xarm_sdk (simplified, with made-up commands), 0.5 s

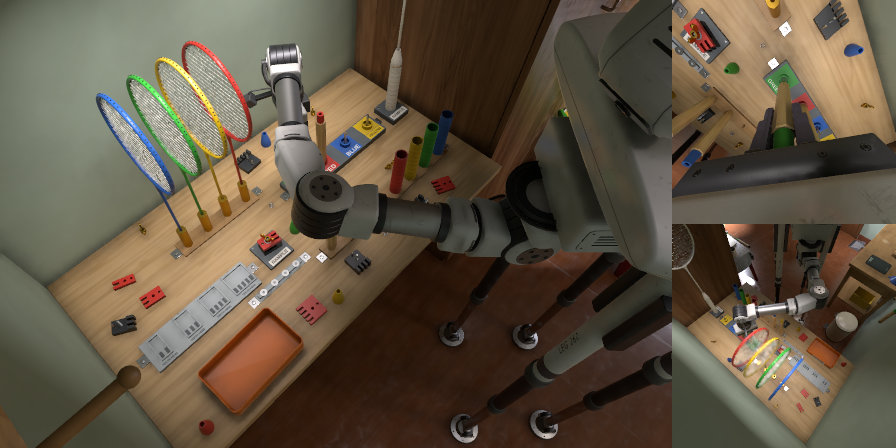R 675 -359 208, 0 0 -100, 40 -92 0, 23. Base. Camera 574 429 1092, 0 -52 -85, -100 0 0
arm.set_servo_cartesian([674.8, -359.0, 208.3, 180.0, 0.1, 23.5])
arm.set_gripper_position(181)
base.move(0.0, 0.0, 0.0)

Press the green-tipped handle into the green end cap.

arm.set_servo_cartesian([674.9, -358.8, 172.4, 180.0, 0.1, 23.5])
arm.set_gripper_position(97)
base.move(-0.1, 0.1, 0.0)
